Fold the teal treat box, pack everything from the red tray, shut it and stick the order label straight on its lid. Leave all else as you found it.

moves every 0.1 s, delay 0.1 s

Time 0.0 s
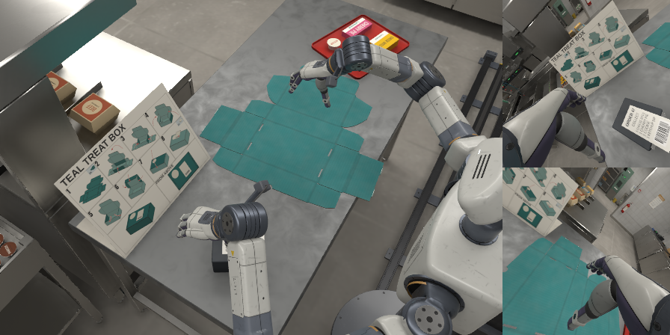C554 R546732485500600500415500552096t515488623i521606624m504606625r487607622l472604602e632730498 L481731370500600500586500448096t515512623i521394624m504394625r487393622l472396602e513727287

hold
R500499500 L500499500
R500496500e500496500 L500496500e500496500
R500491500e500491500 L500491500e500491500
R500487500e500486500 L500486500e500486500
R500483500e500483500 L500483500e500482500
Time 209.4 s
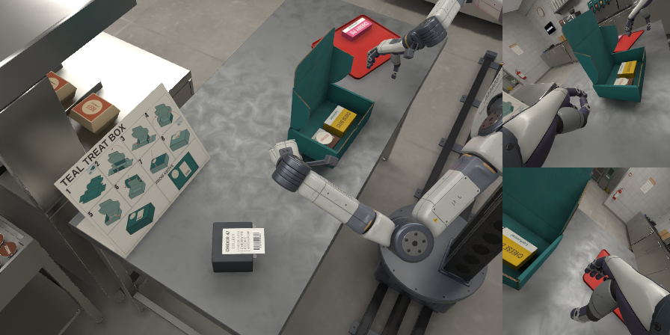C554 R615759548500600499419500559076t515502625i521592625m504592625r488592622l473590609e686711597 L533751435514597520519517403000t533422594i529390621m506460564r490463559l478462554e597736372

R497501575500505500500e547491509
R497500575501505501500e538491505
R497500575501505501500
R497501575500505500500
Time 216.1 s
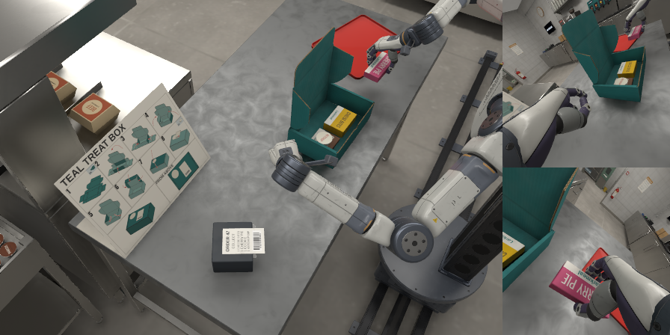C554 R615761547499600501419499559051t514513624i521578625m504579625r487578621l472590609e692713598 L533751435514597520519517403000t533422594i529390621m506460564r490463559l478462554e597736372

R484500433e433510467
R475501438e436509460
R467502445499499499500e444507458
R461501455e454503459
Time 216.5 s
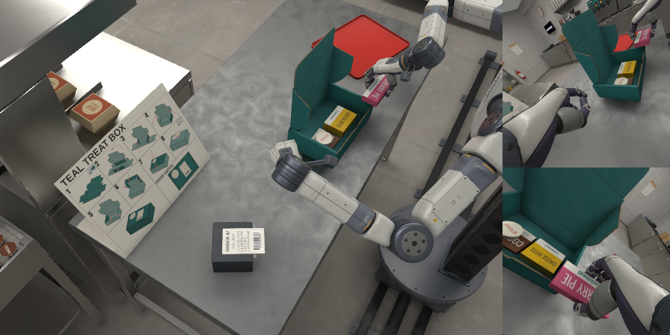C554 R607761519500600501418500557051t515512625i521578625m504579625r487578621l472590609e664717584 L533751435514597520518517403000t533422594i529390621m506460564r490463559l478462554e597736372

R458501466e464500464
R456500475e471497468
R461500483
R471499489
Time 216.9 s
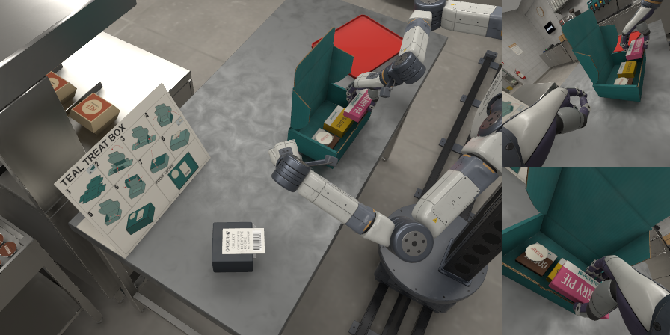C554 R590761505501600500418501557051t515513625i521578625m504579625r487578621l472590609e648718568 L533751435514597520518517403000t533422594i529390621m506460564r490463559l478462554e597736372

R483499494
R493499498
hold
R500500501500500501500
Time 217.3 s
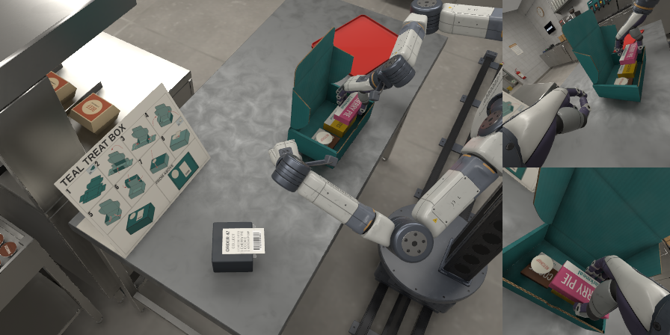C554 R584761502501600500418501557051t515512625i521578625m504579625r487578621l472590609e644717562 L533751435514597520519517403000t533422594i529390621m506460564r490463559l478462554e597736372

hold
hold
R495503504
R491508508
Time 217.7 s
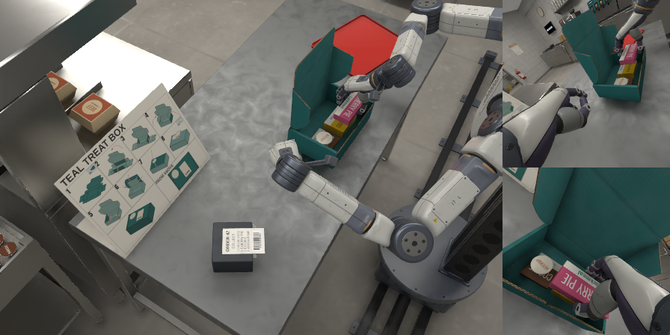C554 R584761503500600500417500556051t515512625i521578625m504579625r487578621l472590609e644717562 L533751435514597520519517403000t533422594i529390621m506460564r490463559l478462554e597736372

R487514511
R487519511
R491525507
R496528503e503510499
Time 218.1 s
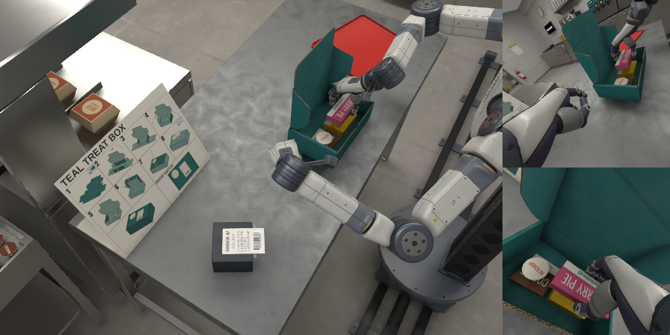C554 R579768507500600500418500557051t515513625i521578625m504579625r487578621l472590609e645719563 L533751435514597520519517403000t533422594i529390621m506460564r490463559l478462554e597736372

R499523501500500501500
R500516500
R500509500
hold
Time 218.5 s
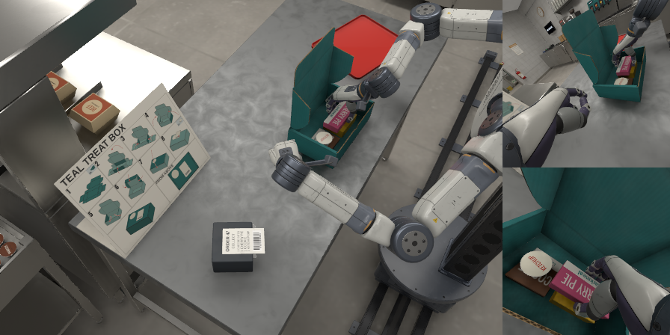C554 R578777507500600500418500557051t515512625i521578625m504579625r487578621l472590609e646723562 L533751435514597520519517403000t533422594i529390621m506460564r490463559l478462554e597736372

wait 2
Rt500508500i500496500m500498500r500499500
Rt500501500i500499500m500499500r500499500
Rt500498500i500502500m500502500r500502500l500502499
Rt500496500i500504500m500504500r500505500l500504498
Rt500491500i500512500m500512500r500511500l500508497
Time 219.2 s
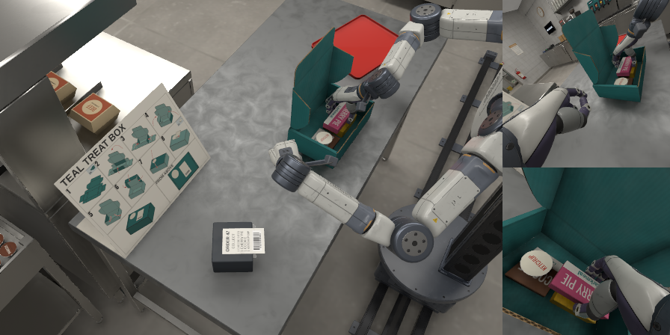C554 R578777507500600500418500557054t515510625i521579625m504579626r487579621l473590609e646724562 L533751435514597520519517403000t533422594i529390621m506460564r490463559l478462554e597736372

Rt500490500i500511500m500511500r500512500l500507497
Rt500495500r500508500l499504498
Rl499499501
hold
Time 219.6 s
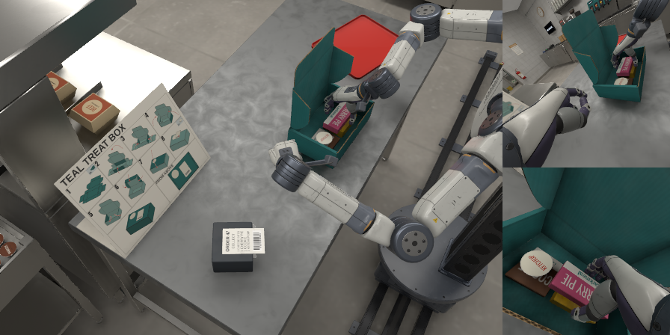C554 R578777507500600500418500557075t515501625i521591626m504591626r487591622l473594607e646724562 L533751435514597520519517403000t533422594i529390621m506460564r490463559l478462554e597736372

hold
R500495500
R500487500
R501477500
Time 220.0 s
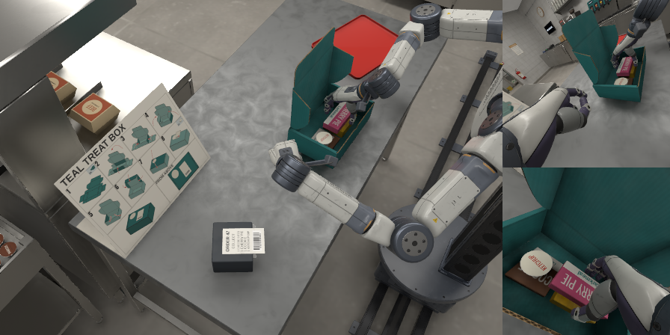C554 R578777507500600500418500557074t515502625i521591625m504592626r487592622l472593608e646724562 L533751435514597520519517403000t533422594i529390621m506460564r490463559l478462554e597736372

R502470499
R507470495e495483501
R516477488
R524483484
